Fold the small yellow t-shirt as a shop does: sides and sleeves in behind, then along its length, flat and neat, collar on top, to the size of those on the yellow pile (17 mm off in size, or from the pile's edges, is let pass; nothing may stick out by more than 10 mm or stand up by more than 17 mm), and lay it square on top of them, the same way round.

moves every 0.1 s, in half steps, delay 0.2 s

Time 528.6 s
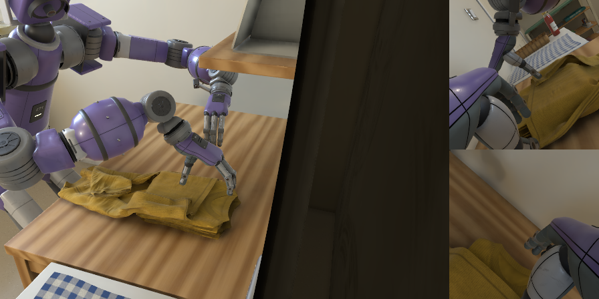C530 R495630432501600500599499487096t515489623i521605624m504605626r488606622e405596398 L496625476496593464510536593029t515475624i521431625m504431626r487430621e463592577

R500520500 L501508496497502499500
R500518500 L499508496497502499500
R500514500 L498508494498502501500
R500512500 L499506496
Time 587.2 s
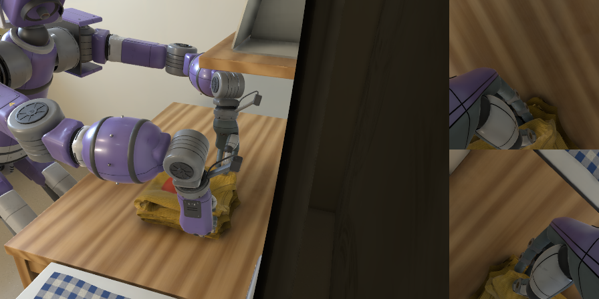C530 R498632406518559579491581442014t515533624i521561625m504562625r488558621e419583404 L507632448486559420486419443015t515467624i521437626m504438626r487438622e470585536

Rm500499500 Li500501500m500501500
hold
R499500498
R499498498m500499500 L501498502
hold
R499498498 L499498503
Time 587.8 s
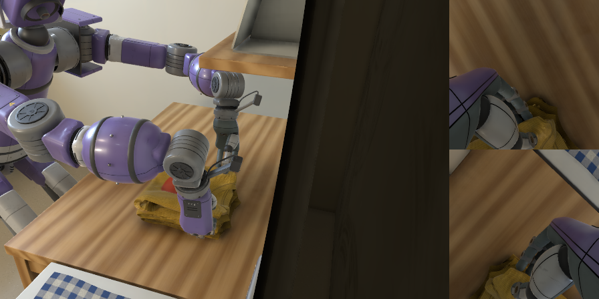C530 R498632406518559579491581442016t515531624i521562625m504562625r488562621e419583404 L507632449486559420486419443016t515468624i521438625m504438625r487438621e470584536

R499498496 L499498504e501492504
R498498492 L501498508
R497498490 L501498510
R496498487 L500498513499500498500
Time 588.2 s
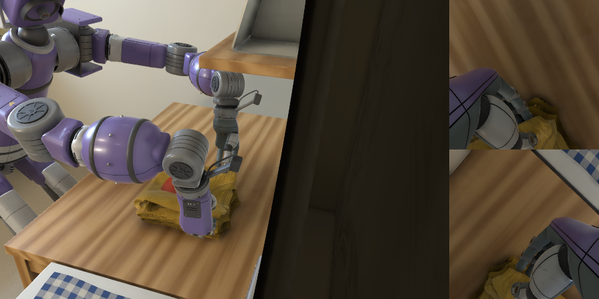C530 R498631405518559579491581442016t515531624i521562625m504562625r488562621e419582404 L507631449486559420486419443016t515468624i521438625m504438625r487438621e470583537

R495496485499500498500 L501496516
R493496485 L502496518499500498500
R493496483499500498500 L502496518
R492496482499500498500 L500496521499500498500
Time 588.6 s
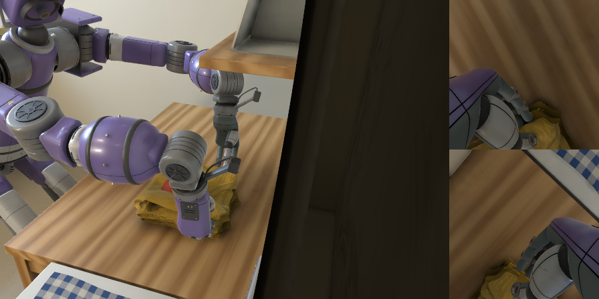C530 R497630402519559579492581442016t515531624i521562625m504562625r488562621e418582402 L507630453487558420485419443016t515468624i521438625m504438625r487438621e470583541

R493496483 L500496519
R493496485499500498500 L501496516499500498500
R496496487 L500496513
R497498490 L499498509501500497500
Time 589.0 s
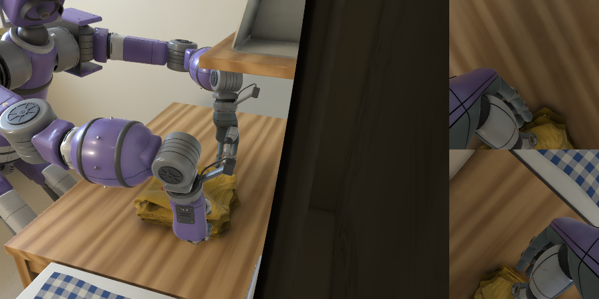C530 R496630399519559579493581442016t515531624i521562625m504562625r488562621e416582400 L507630457488558420484419444016t515468624i521438625m504438625r487438621e470583545

R498500494 L500498506
hold
R500500500
L500500500
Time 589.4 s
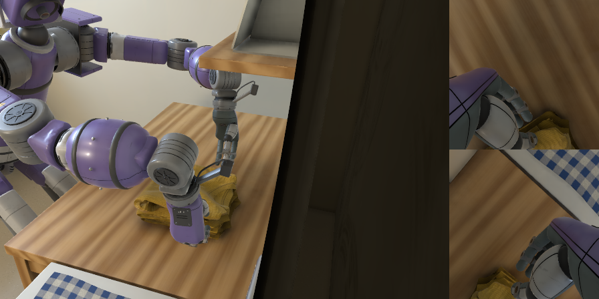C530 R495629397520559579493581441016t515531624i521562625m504562625r488562621e416582400 L507629459489559420483420443016t515468624i521438625m504438625r487438621e470583547

hold
R498500501499498498500
R496498499497498499500 L499498503500502500500
R493496498496496501500 L496496506502506499500
R488494495494492502500 L492494509506510498500
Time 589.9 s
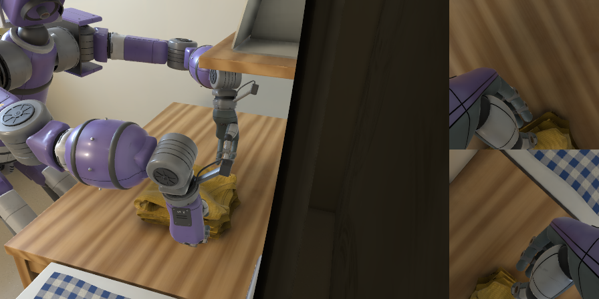C530 R495629397519559578495580441016t515531624i521562625m504562625r488562621e415582399 L507629459488559420483420443016t515468624i521438625m504438625r487438621e470583547

R482492495492488502500 L489492512510512499500
R475490495490486503500e478492478 L486490515512514498500
R472486497488482502500e474488473 L483488518512518498500
R470486497486480502500 L481486521513520496500
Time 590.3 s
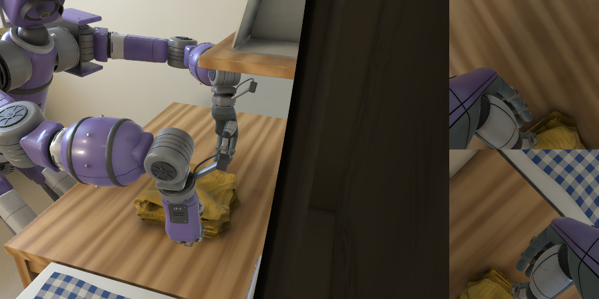C530 R491628396512564576498577436016t515531624i521562625m504562625r488562621e412581395 L505627461482564425477423440016t515468624i521438625m504438625r487438621e470581547

R470484497486480502500 L481486519515522495500
R467484496484478501500 L479486519515524495500
R465484496484476501500 L478484517515524495500
R468486500485476500500 L478484517515524493500
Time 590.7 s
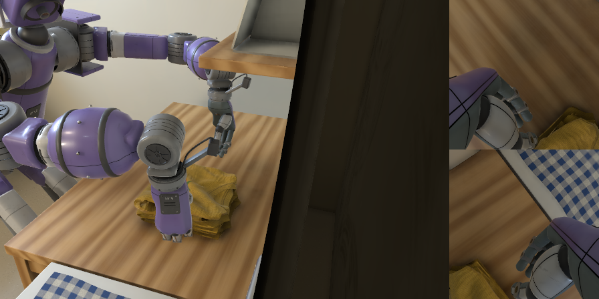C530 R483625395500572569508569428016t515531624i521562625m504562625r488562621e406579390 L500625466473572436464431437016t515468624i521438625m504438625r487438621e470578548

R471486501485478500500 L478484516515524493500e499476504
R473486502487478498500 L479488513513522494500
R474486504487478498500 L480488509511522494500
R477488505489478499500 L478488505511522494500
